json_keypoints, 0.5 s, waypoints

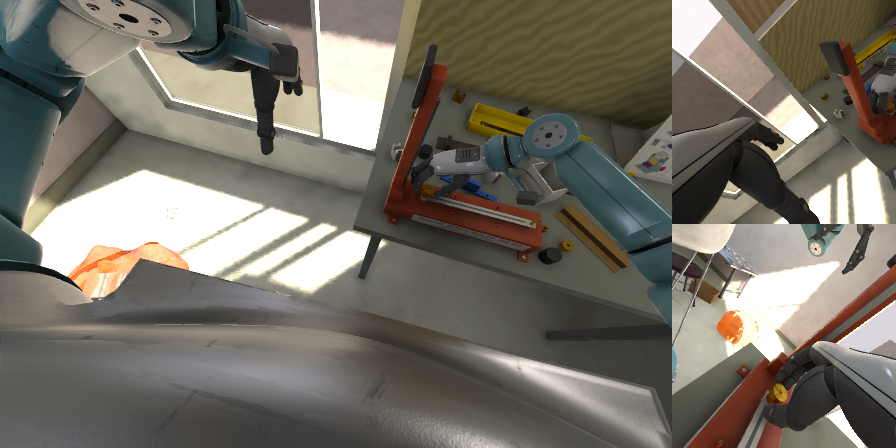R 477 -115 880, 1 16 -99, 3 99 16, 32, tips 15 23 124, 24 70 125, 6 70 125. L 387 158 1107, 0 0 -100, -100 0 0, 96, tips 15 12 123, 21 -106 124, 4 -106 125. Base. Camera 121 14 1360, 42 10 -90, 24 -97 0
{"right": {"points": [476.7, -133.8, 998.9, 476.5, -140.7, 876.3, 478.3, -89.5, 884.4], "thumb": [14.9, 23.1, 124.3], "index": [24.0, 70.1, 125.4], "middle": [6.3, 69.8, 124.9]}, "left": {"points": [387.1, 157.6, 1227.1, 329.1, 157.7, 1107.1, 445.1, 157.7, 1107.1], "thumb": [15.2, 12.0, 123.1], "index": [21.2, -105.7, 124.2], "middle": [4.1, -106.2, 125.3]}, "base": [0.0, 0.0, 0.000]}

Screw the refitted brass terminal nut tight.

{"right": {"points": [487.8, -118.8, 1000.6, 500.7, -125.7, 878.6, 453.6, -102.5, 883.7], "thumb": [15.1, 24.2, 124.2], "index": [23.9, 70.2, 125.4], "middle": [6.2, 69.9, 124.9]}, "left": {"points": [387.3, 157.9, 1226.7, 329.3, 157.9, 1106.7, 445.3, 157.9, 1106.6]}, "base": [0.3, -0.1, 0.000]}
